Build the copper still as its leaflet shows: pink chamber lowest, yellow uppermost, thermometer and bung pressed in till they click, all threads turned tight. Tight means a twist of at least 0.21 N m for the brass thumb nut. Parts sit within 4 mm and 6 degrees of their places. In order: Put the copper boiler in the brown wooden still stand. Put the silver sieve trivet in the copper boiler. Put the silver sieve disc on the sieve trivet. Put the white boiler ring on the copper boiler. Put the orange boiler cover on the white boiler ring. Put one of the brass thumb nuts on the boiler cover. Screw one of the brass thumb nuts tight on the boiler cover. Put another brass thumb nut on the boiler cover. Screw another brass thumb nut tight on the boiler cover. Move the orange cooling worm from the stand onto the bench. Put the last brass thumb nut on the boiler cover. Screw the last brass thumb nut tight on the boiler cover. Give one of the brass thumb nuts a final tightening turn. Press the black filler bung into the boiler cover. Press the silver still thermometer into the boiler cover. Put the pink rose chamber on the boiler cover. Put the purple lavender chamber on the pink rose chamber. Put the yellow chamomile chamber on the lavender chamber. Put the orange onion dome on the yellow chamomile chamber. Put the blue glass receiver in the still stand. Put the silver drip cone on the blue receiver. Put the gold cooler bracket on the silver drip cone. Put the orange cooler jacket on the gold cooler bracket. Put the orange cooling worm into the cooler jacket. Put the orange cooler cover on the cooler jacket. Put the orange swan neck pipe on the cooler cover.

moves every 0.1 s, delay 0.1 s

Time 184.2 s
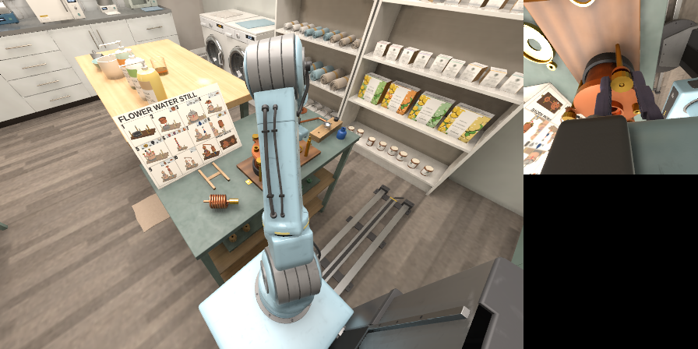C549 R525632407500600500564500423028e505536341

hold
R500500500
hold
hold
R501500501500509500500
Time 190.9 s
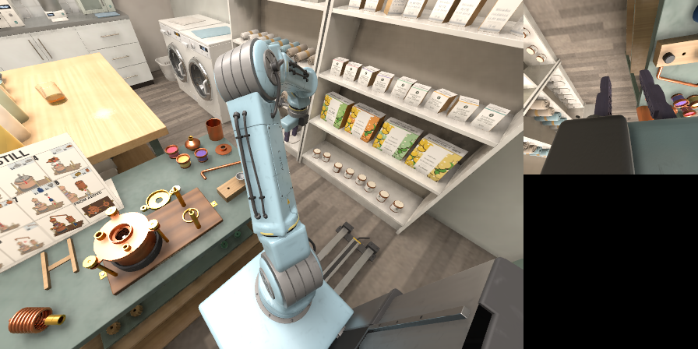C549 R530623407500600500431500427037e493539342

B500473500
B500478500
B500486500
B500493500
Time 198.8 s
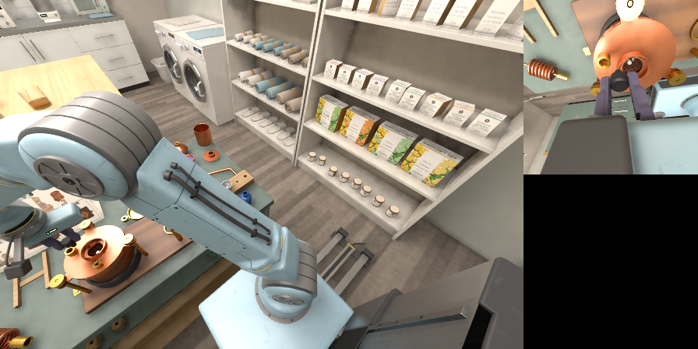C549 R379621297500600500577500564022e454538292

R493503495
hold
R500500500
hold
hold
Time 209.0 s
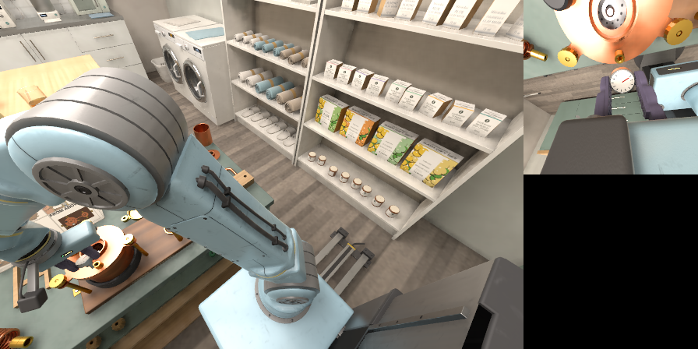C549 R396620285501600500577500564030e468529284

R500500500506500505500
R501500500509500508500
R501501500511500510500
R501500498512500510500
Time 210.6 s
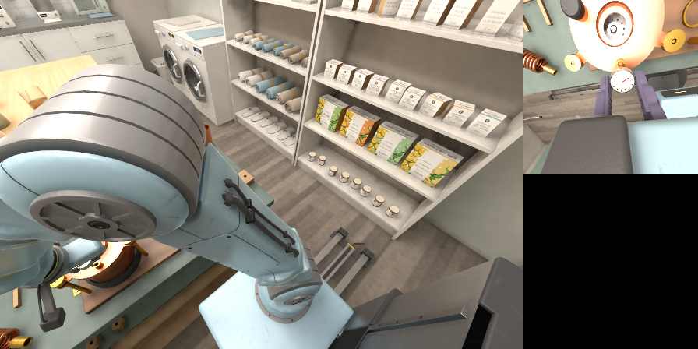C549 R396620285479594525577500564030e475526276

R497508505499500500500
R498507502
R499507500
R500508500
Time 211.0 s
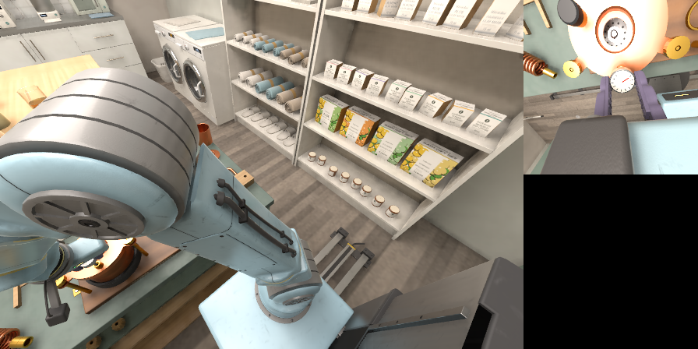C549 R395623286478595524577501564030e473527276

R500508499
R500509499
R500510499
R500511499499500500500
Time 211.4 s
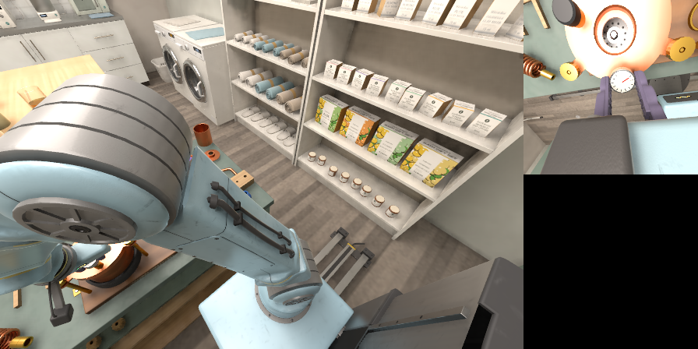C549 R395625287478594525577501564030e471528276

R500510499
hold
hold
R500502499
R500499499
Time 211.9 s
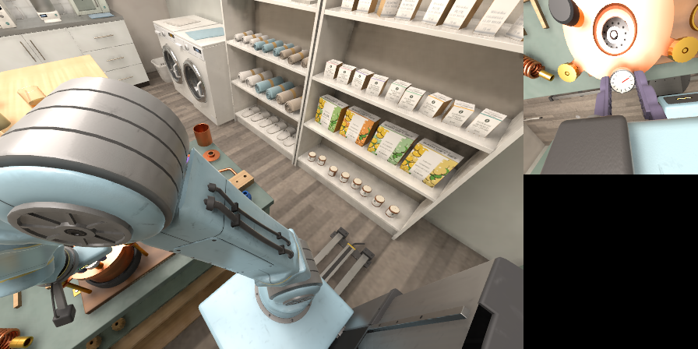C549 R395626287478594525577501564030e471528276

R501498499
hold
hold
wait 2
R500498499500500500512
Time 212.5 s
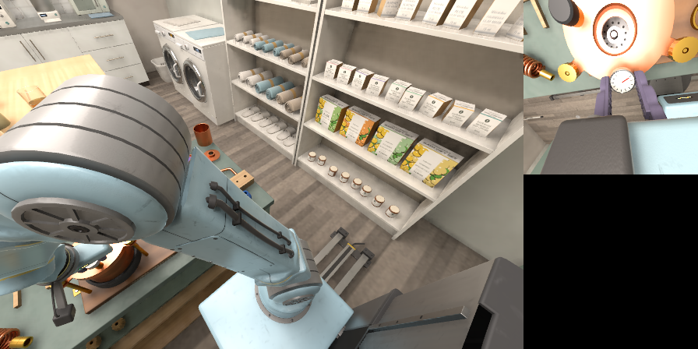C549 R395626287478594524577502564030e471528276

hold
hold
hold
R500496500
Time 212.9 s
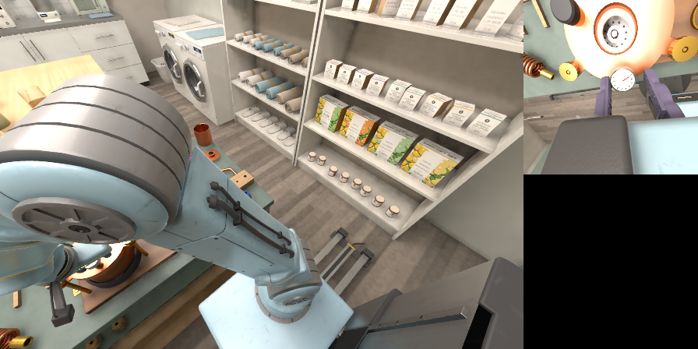C549 R395626286478594524577502564042e471527276

R499489499
R498486502500500500527
R498488508
R497494522
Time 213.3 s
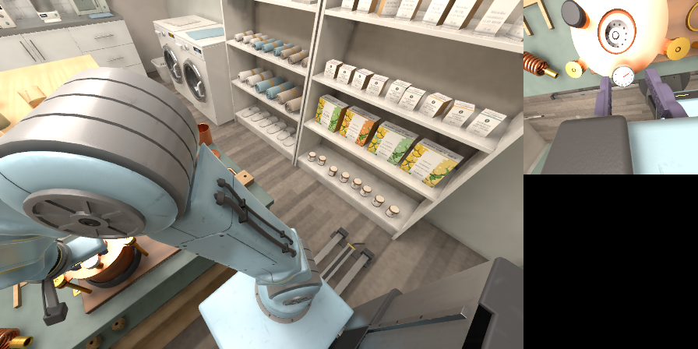C549 R394621287478594524576502564049e473527277

R495501537
R492508548
R492511551
R492512552
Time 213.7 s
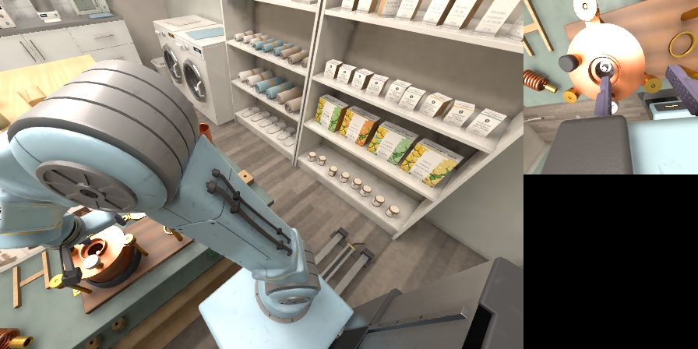C549 R392623304478595524577502564069e471527282

R492512553501500500500
R492512553
R493512551
R492512552
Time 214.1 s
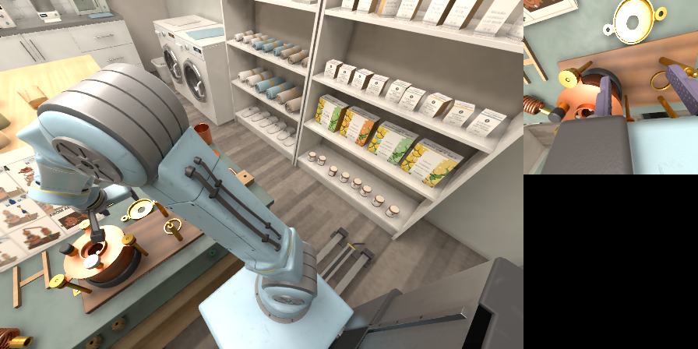C549 R388628327478594524576501565069e464532293

R492512553
R492513553501500500500
R492512552
R492512551
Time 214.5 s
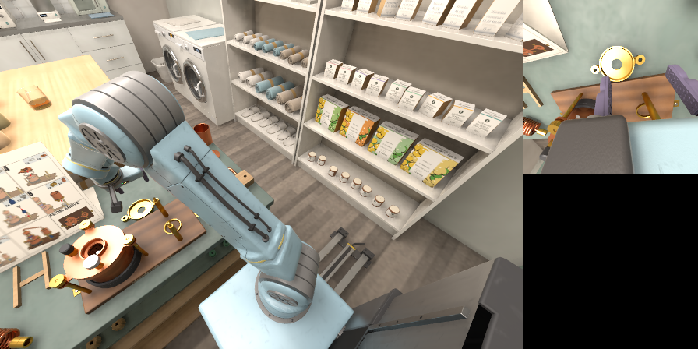C549 R385634350478594525576501565069e458538306

R493512552
R493513552501501501500
R492513552
R492512552501500500500
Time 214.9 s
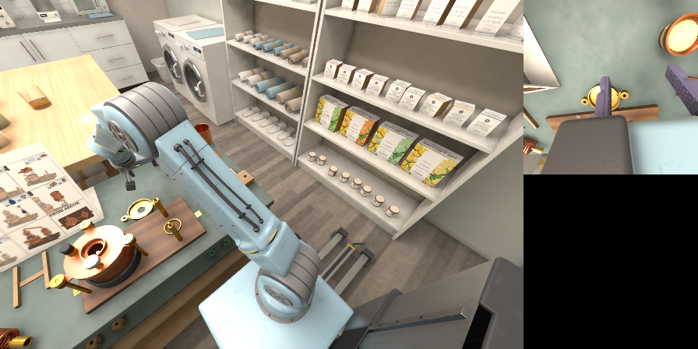C549 R382639373478594525577501564069e453548320

R492512552
R492512550
R493511547
R494509540
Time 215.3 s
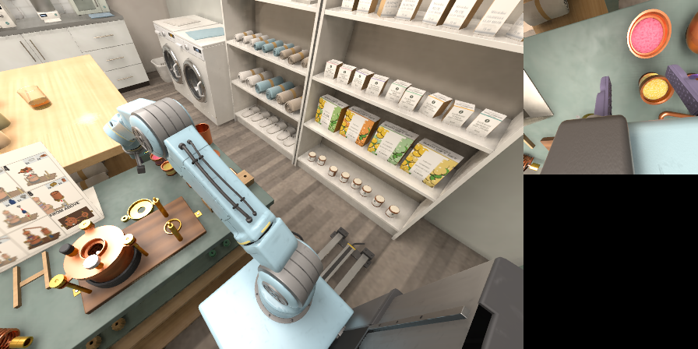C549 R378644396478594526577500564069e449562335

R496507529
R497504516
hold
hold
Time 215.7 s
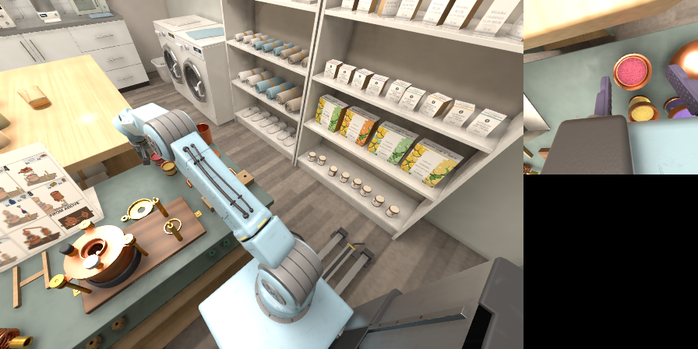C549 R377647407478594526577500564069e447573343

hold
hold
R500500500
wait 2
R500506500
R500513500
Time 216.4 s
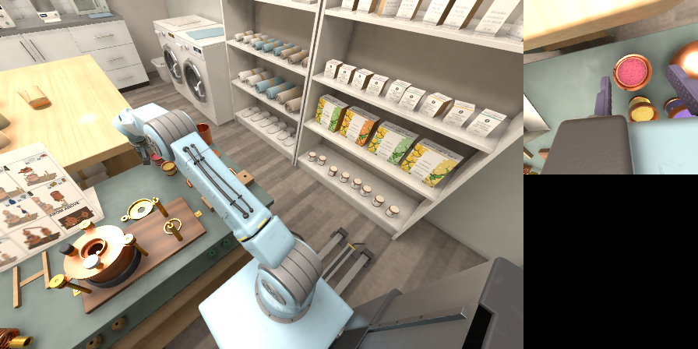C549 R377647407478594526577500564069e447573343

R500517499500499500500
R500516500
R501513501
R501510502
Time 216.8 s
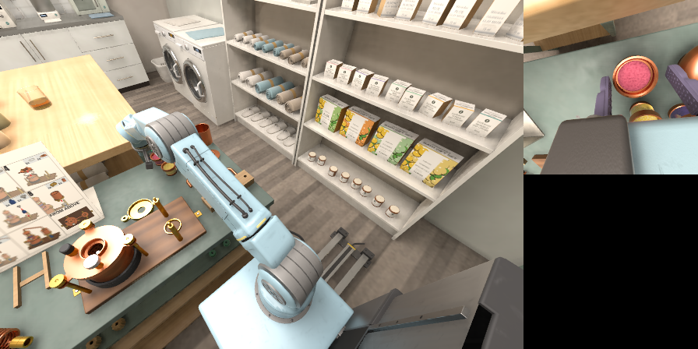C549 R377653407478594526576500565069e446575344

R501504501
hold
hold
R500500500500500500460
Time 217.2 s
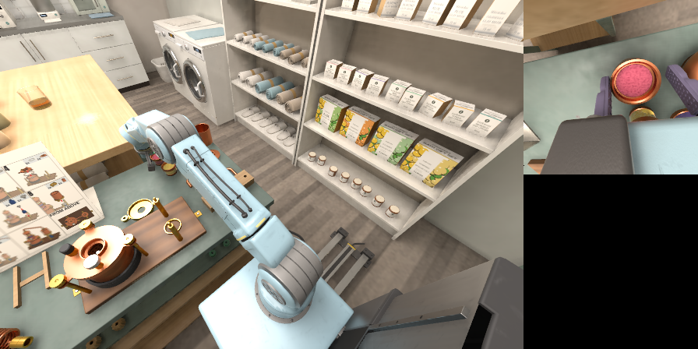C549 R377656407478594526576500565069e446576345

R500500500500500500460
R500500500500500500460
R500500500500500500460
R500500500500500500490
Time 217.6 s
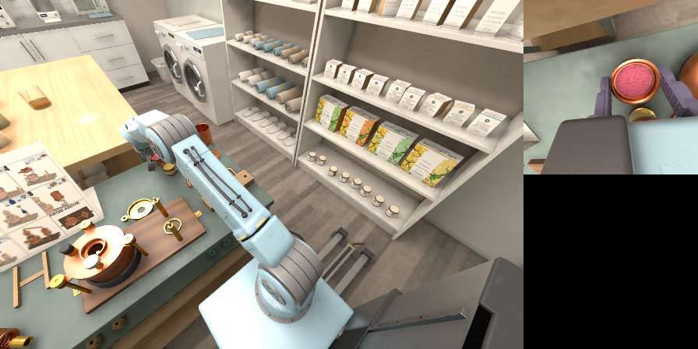C549 R377656407478594526576500565057e446576345

R500500500500500500490
R500500500500500500490
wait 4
R500494496
R500488490
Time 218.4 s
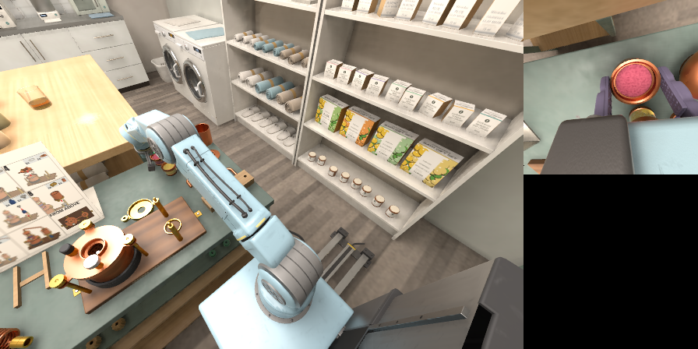C549 R377656407478594526576500565057e446576345

R502482477501499500500
R503481464500498500500
R503480454500498500500
R504481451500498499500
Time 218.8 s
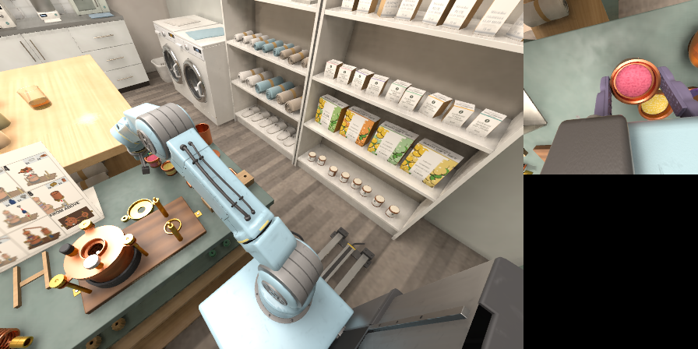C549 R378648395477594526575501566057e448566339

R504482450500498499500
R504481450500498499500
R504482450500498499500
R504483450500498500500
